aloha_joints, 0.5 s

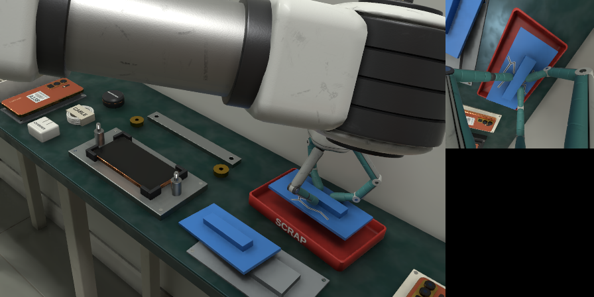R joints 80 50 -105 94 80 -68 52, 593 -311 27, 2 -1 -100, 100 -9 2, 25, tips 0 -21 167, 15 10 166, -14 11 166. Torso joints 444. Base. Camera -36 -615 623, 62 53 -58, 68 -73 6
[1.395, 0.870, -1.828, 1.640, 1.390, -1.180, 0.915, 0.14, 0.000, -0.021, 0.167, 0.015, 0.010, 0.166, -0.014, 0.011, 0.166, 0.444, 0.000, 0.000, 0.000]

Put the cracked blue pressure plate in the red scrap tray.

[1.372, 0.870, -1.834, 1.645, 1.356, -1.153, 0.949, 0.06, 0.000, -0.015, 0.164, 0.012, 0.007, 0.165, -0.012, 0.007, 0.165, 0.444, 0.000, 0.000, 0.000]
